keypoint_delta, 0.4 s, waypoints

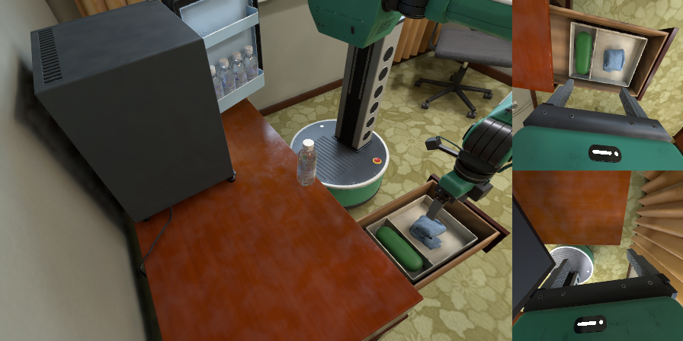R -258 509 1265, 0 100 0, -62 0 79, 110. L 407 610 392, 0 100 -1, 89 0 46, 90. Base. Camera 1498, -7 75 66, 100 9 0

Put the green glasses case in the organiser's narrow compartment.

done
